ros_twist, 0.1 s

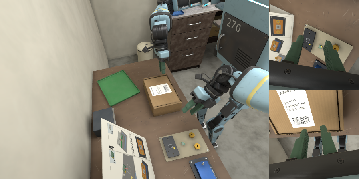R 426 -66 964, 0 27 -96, 0 -96 -27, 25. L 400 217 950, 58 1 -81, -81 0 -58, 41. Base. Camera 643 529 1505, -5 -68 -74, -97 19 -11

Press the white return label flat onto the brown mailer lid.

right_twist: {linear: {x: 0.024, y: -0.218, z: 0.118}, angular: {x: 0.00, y: 0.00, z: 0.00}}
right_gripper: {position: 0.038}
left_twist: {linear: {x: 0.000, y: 0.000, z: 0.000}, angular: {x: 0.00, y: 0.00, z: 0.00}}
left_gripper: {position: 0.041}
cmd_vel: {linear: {x: 0.000, y: 0.000}, angular: {z: 0.00}}
